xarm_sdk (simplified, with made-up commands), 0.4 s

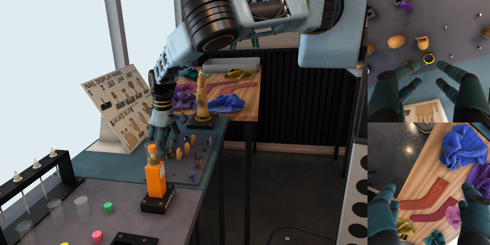R 462 -401 1118, 0 0 -100, 67 74 0, 112, tips 19 -66 131, 19 66 131, -19 66 131, -19 -66 131. L 469 337 888, 8 -1 -100, 6 100 0, 27, tips 19 21 131, 19 -22 131, -19 -21 131, -19 22 131. Base. Camera -27 976 1275, 51 -78 -36, -85 -52 -7
right.set_servo_cartesian([462.3, -401.3, 1117.9, 179.9, -0.1, 137.7])
right.set_gripper_position(850)
right.move_thumb(18.6, -65.9, 131.2)
right.move_index(18.6, 65.7, 131.2)
right.move_middle(-18.6, 65.7, 131.2)
right.move_ring(-18.6, -65.7, 131.2)
left.set_servo_cartesian([468.8, 336.5, 887.7, -179.8, 4.9, 176.7])
left.set_gripper_position(205)
left.move_thumb(18.5, 21.5, 130.8)
left.move_index(18.6, -21.7, 130.9)
left.move_middle(-18.6, -21.3, 131.1)
left.move_ring(-18.6, 21.6, 130.7)
base.move(0.0, 0.0, 0.0)

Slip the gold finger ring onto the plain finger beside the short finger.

right.set_servo_cartesian([462.2, -401.1, 1118.0, 179.8, -0.1, 137.7])
left.set_servo_cartesian([468.0, 336.7, 864.6, -179.9, 5.0, 176.7])
left.move_thumb(18.5, 21.6, 130.5)
left.move_index(18.6, -21.1, 131.3)
left.move_middle(-18.6, -21.0, 130.5)
left.move_ring(-18.6, 21.1, 130.6)
